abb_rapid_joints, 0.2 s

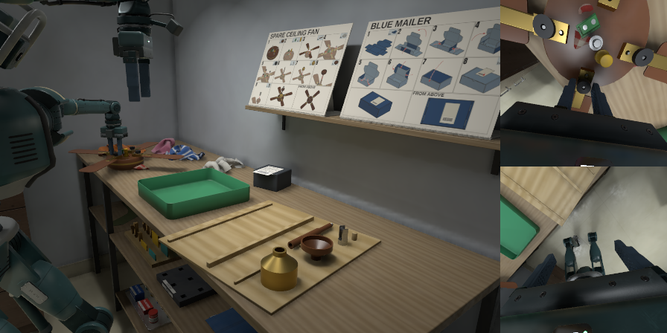R joints 151 20 -121 83 -35 96 -130, 404 -99 423, 0 0 -100, 0 -100 0, 110. L joints 90 113 -96 57 93 -85 -162, 98 781 94, 0 0 -100, 96 -27 0, 30. Torso joints 356. Base. Camera 564 -901 477, 9 96 -26, 100 -10 1
T_ROB_R: MoveAbsJ [150.5,20.1,-120.6,83.3,-35.4,95.8,-129.9], vmax, fine, tool0;
T_ROB_R: g_MoveTo 110.0;
T_ROB_L: MoveAbsJ [90.0,113.0,-96.3,57.2,93.4,-84.7,-161.7], vmax, fine, tool0;
T_ROB_L: g_MoveTo 29.8;
Set_torso [356.0];
Set_base [0.0,0.0,0.0];

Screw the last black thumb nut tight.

T_ROB_L: MoveAbsJ [90.1,113.0,-96.3,57.2,93.5,-84.6,-161.7], vmax, fine, tool0;
T_ROB_L: g_MoveTo 33.2;
Set_base [0.1,-0.1,0.0];
